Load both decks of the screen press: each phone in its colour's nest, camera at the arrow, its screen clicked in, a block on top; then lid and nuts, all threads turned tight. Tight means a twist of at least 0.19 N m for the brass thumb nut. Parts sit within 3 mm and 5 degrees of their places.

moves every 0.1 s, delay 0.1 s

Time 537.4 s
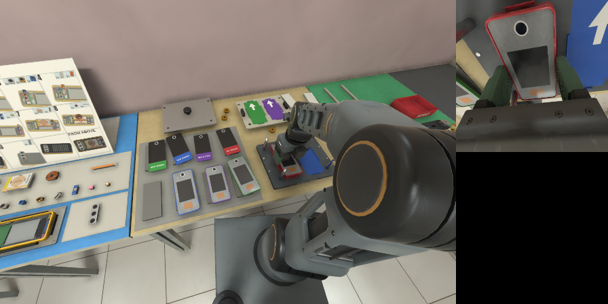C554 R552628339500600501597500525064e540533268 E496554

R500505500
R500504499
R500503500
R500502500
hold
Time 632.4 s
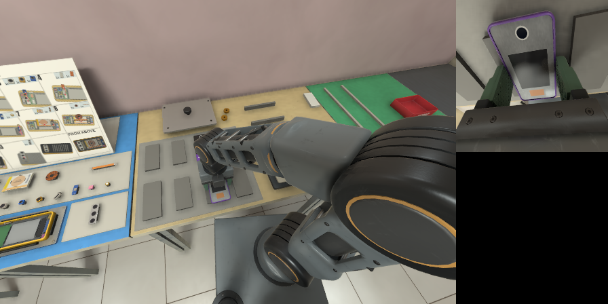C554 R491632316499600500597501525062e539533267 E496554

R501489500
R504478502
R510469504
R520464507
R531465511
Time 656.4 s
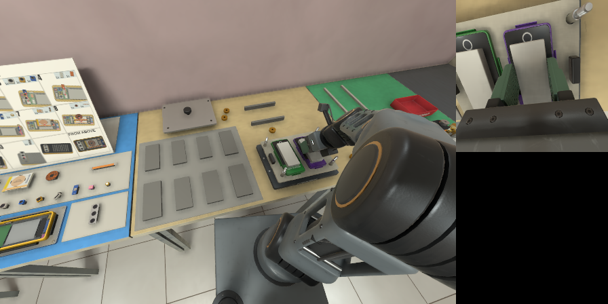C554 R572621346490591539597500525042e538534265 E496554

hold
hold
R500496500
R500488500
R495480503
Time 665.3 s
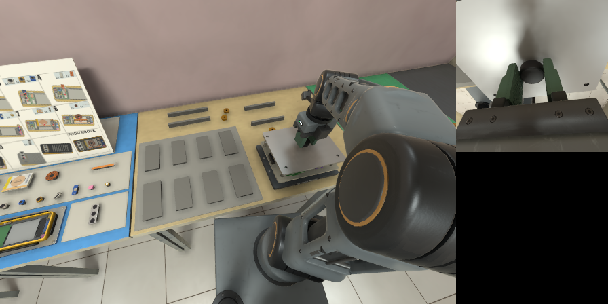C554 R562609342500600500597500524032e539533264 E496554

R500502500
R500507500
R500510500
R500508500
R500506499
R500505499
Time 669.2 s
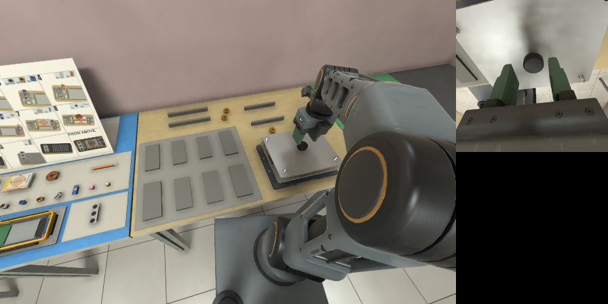C554 R561605344500600500597500524045e539533266 E496554

R480518546
R480524545501499500500
R481529542
R482531540
R485532533
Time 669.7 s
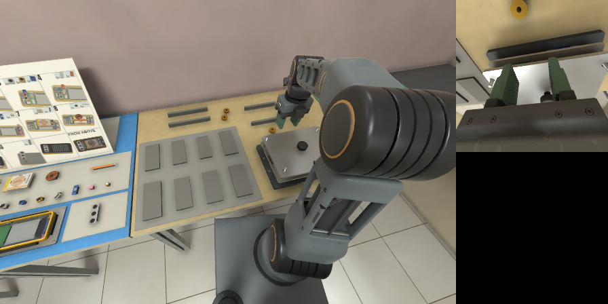C554 R551613366500600500597500524045e542536287 E496554

R489530525
R494525515
R497518507
R499509502
hold
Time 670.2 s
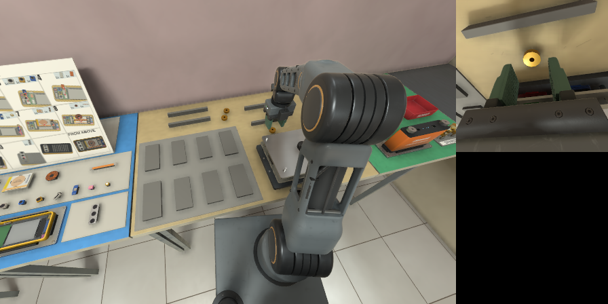C554 R546626378500600501597500524045e542541301 E496554

hold
hold
R500504500
R500509500
R500514500
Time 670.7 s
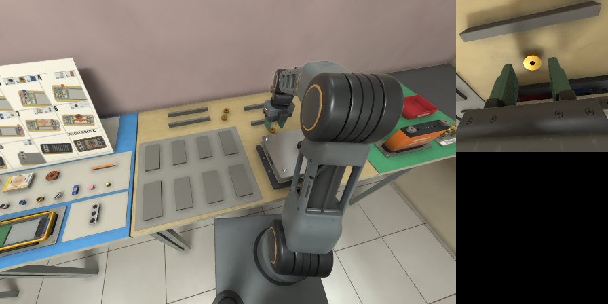C554 R546628378500600501597500524045e542542301 E496554

R500516500
R500514500
R500511500
hold
hold
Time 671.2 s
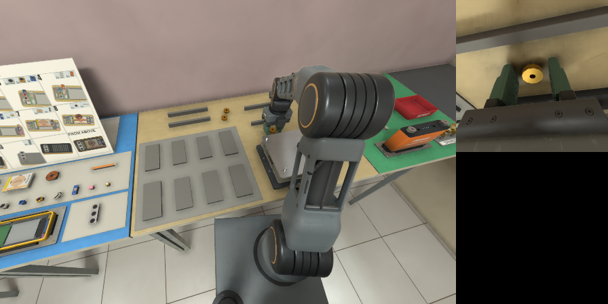C554 R546635378500600501597500524045e542543304 E496554

hold
R500500500500500500475
hold
hold
hold
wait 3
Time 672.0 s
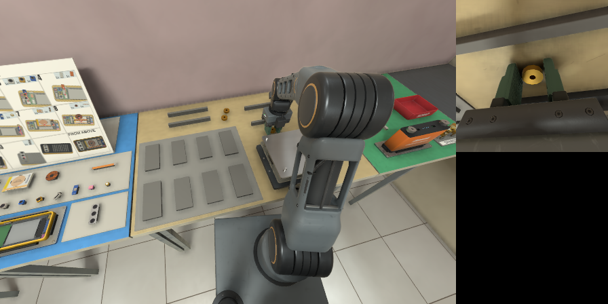C554 R546635378500600501597500524029e542543305 E496554

hold
R500499499
R500493500
R500485500
R500473498500498500500
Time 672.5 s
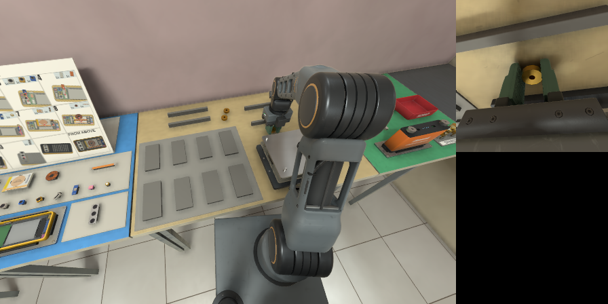C554 R546633378500600501597500524026e542543304 E496554

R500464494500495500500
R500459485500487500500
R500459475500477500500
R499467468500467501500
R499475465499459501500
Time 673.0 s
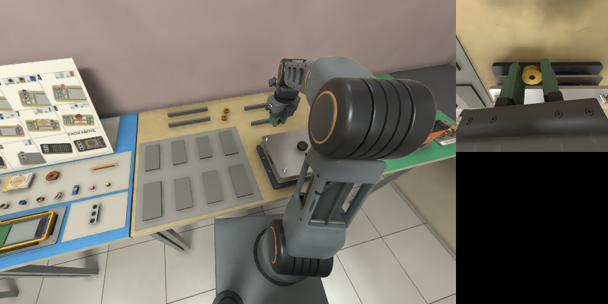C554 R546615370500600502588499547026e541538292 E496554

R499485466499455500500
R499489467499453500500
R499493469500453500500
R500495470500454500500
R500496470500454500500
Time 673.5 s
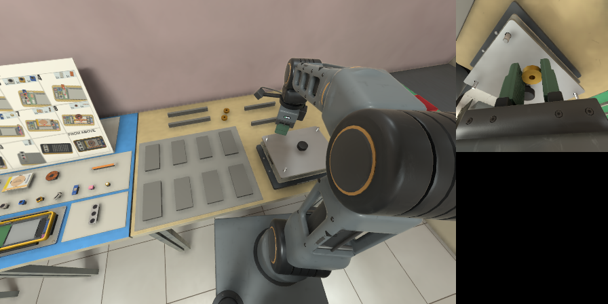C554 R545608353499600501526499596026e540534274 E496554

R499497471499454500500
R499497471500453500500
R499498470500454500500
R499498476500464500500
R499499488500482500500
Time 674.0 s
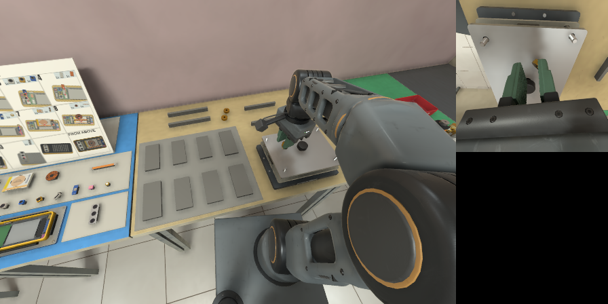C554 R545607338500600501448499586020e539534258 E496554

hold
hold
R501501505500498500522
R501503511500495500500
R501506517500492500500
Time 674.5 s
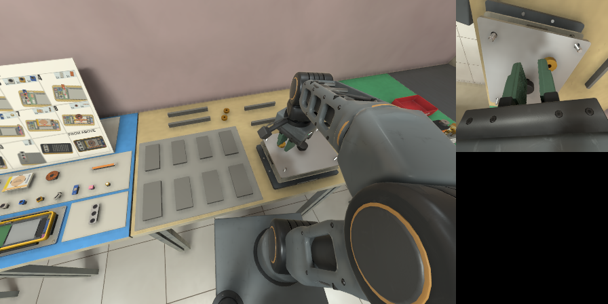C554 R545607337500600501439499579020e539534255 E496554

R501507520500490500500
R502507517500492500500
R502506512500495500500
R501503506
hold
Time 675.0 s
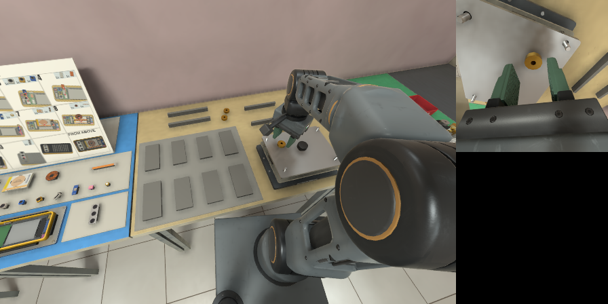C554 R546610345500600501430499571042e540533265 E496554

hold
hold
R500505500
R500509500
R500514500
R500515500
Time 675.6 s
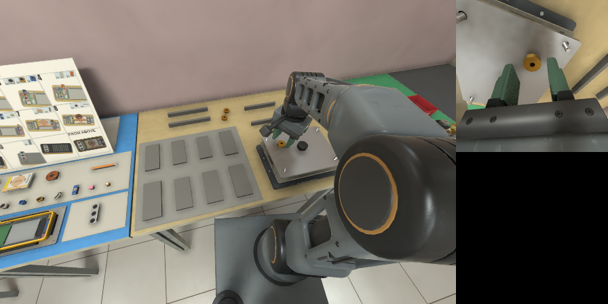C554 R546612345500600501430499571042e540533266 E496554

R500514500
R500510500
R500505500
hold
hold
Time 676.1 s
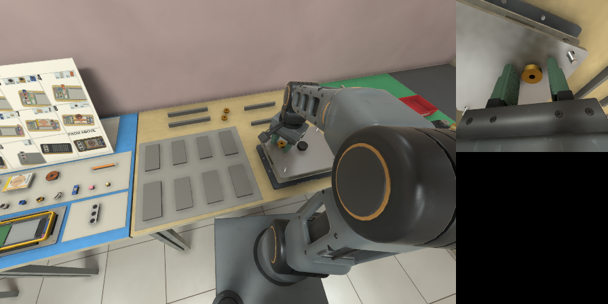C554 R546618345500600501430499571042e540533268 E496554

R500500500500500500478
hold
hold
hold
hold
hold
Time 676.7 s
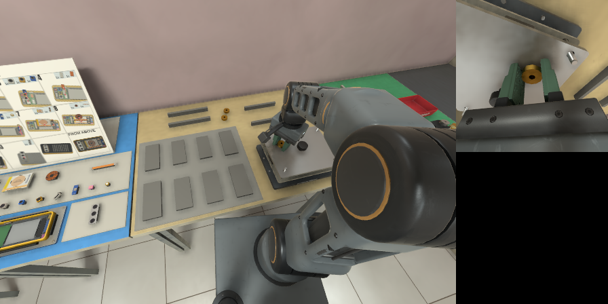C554 R546618345500600501430499571026e540533268 E496554

R500499499
R500493496500499500500
R499486492500497500500
R499482482500491500500
R498481473500486500500
R499484468500483500500
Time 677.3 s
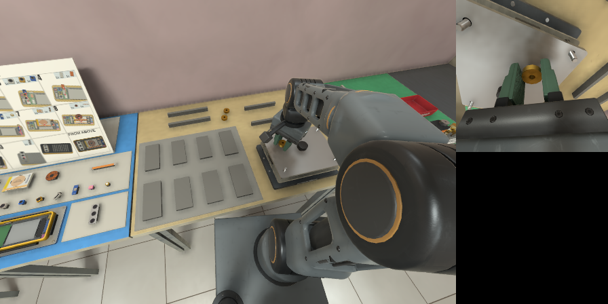C554 R545613342500600501426499567026e539534262 E496554

R498488469499482500500
R498491469499481500500
R498492469500482500500
R499496474500487500500
R499501482499492500500
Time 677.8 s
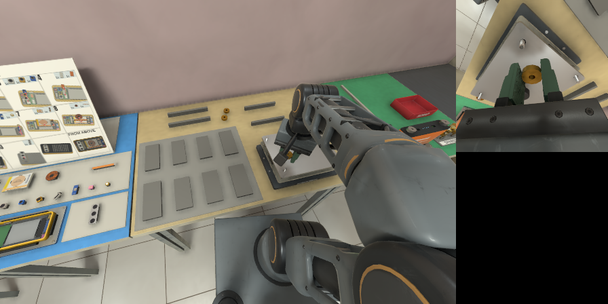C554 R545607325500600501408499540026e538537243 E496554

R500503491
R500501497500499500500
hold
hold
R500506500
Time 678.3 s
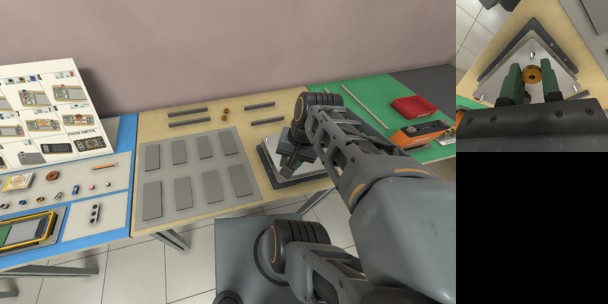C554 R544607320500600501406500533026e537539238 E496554

R500512500
R500514500
R500513500
R500511500
R500508500
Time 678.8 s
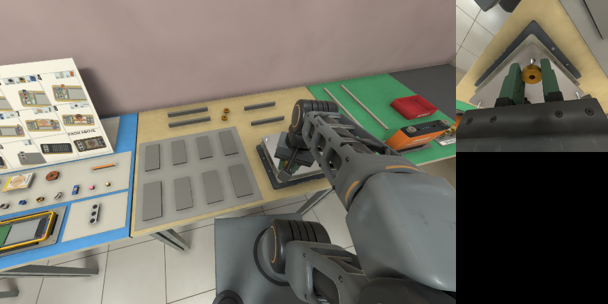C554 R544613320500600501406500533026e537538239 E496554

R500504500
hold
hold
R500503500
R500505500
